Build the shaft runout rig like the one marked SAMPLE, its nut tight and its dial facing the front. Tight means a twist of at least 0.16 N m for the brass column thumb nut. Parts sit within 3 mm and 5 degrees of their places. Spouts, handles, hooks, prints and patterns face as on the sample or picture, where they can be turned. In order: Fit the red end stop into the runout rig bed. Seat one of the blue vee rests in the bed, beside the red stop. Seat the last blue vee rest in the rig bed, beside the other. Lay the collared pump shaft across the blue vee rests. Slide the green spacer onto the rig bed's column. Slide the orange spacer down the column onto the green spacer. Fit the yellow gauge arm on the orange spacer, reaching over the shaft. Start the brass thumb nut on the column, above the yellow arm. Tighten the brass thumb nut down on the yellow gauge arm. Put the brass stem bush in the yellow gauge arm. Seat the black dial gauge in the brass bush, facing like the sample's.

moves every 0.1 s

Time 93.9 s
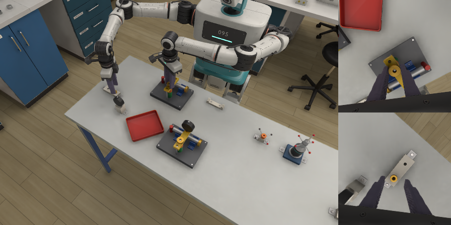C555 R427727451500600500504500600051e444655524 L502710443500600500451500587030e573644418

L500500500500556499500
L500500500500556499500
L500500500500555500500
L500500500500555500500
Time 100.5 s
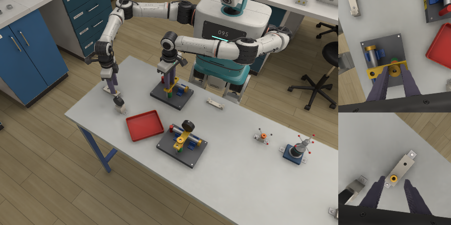C555 R427727451500600500504500600051e444655524 L502710443500600500441500420030e573638420

L500500500500523500496
L500500500500544500500
L500500500500553500500
L500500500500555500500
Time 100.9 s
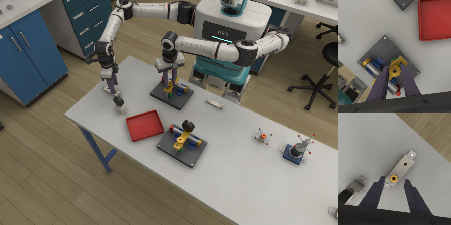C555 R427727451500600500504500600051e444655524 L502710443500600500404500471030e573640420

L500500500500556500500
L500500500500556500500
L500500500500555500500
L500500500500555500500
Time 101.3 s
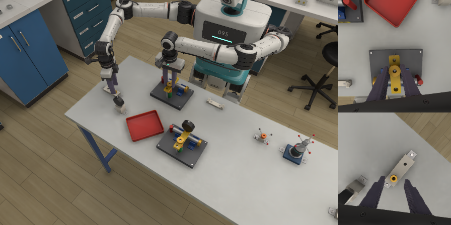C555 R427727451500600500504500600051e444655524 L502711443500600500410500543030e573643419

L500500500500556500500
L500500500500556499500
L500500500500555499500
L500500500500555500500
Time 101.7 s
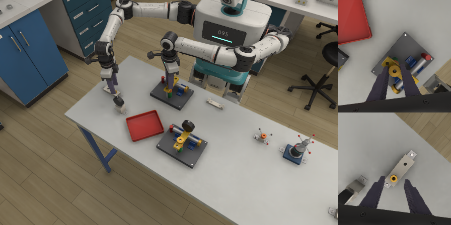C555 R427727451500600500504500600051e444655524 L502711443500600500471500596030e572645419

L500500500500556500500
L501500500500556500500
L501500500500555500500
L500500500500555499500
